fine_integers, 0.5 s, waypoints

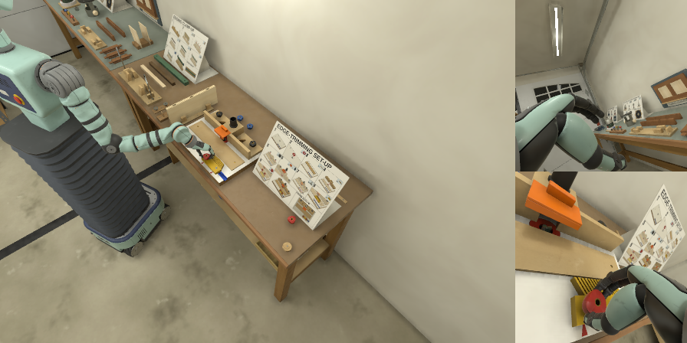R 243 -628 64, 0 0 -100, 39 -92 0, 28, tips 12 20 104, 21 61 105, 6 60 105. L 252 618 252, 78 14 -61, -46 -54 -71, 60, tips 12 -3 104, 18 -76 105, 4 -76 105. Base. Camera -479 -1295 1182, 54 28 -80, 46 -89 0
24320,-62785,6439,30786,6241,47,2772,1222,2028,10418,2126,6081,10517,610,6039,10536,25219,61808,25241,-21669,10855,-9549,6026,1238,-300,10409,1797,-7567,10526,351,-7604,10541,0,0,0

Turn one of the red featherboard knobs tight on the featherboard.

24312,-62776,6529,30963,5267,15,1316,1701,5331,8959,1744,4121,9917,446,4202,9757,25202,61805,25245,-21670,10856,-9557,6065,1254,-252,10386,1801,-7601,10547,346,-7670,10537,0,-1,2
